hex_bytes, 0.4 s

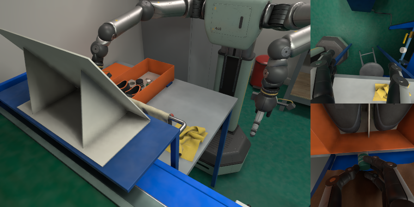R -337 572 797, -30 88 -37, 80 2 -60, 24, tips 0 -15 143, 23 11 145, 0 27 148, -23 11 144. L 398 616 642, -1 100 1, -59 0 -81, 126, tips 0 76 145, 23 -74 147, 0 -74 147, -23 -74 147. Base. Camera 711, -3 61 79, 100 5 0

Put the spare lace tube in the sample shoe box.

7DF7F4783800800800ECE800800800800800800800800800800800800800800800800800800000800800800800800800800800800800800800800800800
